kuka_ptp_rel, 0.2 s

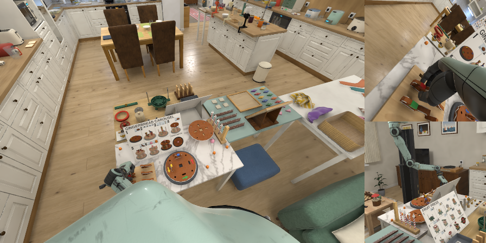R joints -107 16 67 -26 -65 41, -14 540 70, 12 -18 -98, 33 93 -14, 22, tips 20 35 148, 31 76 150, 8 76 150, -14 48 79. Torso joints 843. Base. Head 54 50. Camera 76 68 1039, 38 52 -77, 81 -59 0

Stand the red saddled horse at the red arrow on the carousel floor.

GRIP(13.3)
SET_thumb({thumb_x 0.1, thumb_y 1.4, thumb_z 0.0})
SET_index({index_x 0.0, index_y -2.4, index_z 0.1})
SET_middle({middle_x 0.0, middle_y -2.2, middle_z 0.1})
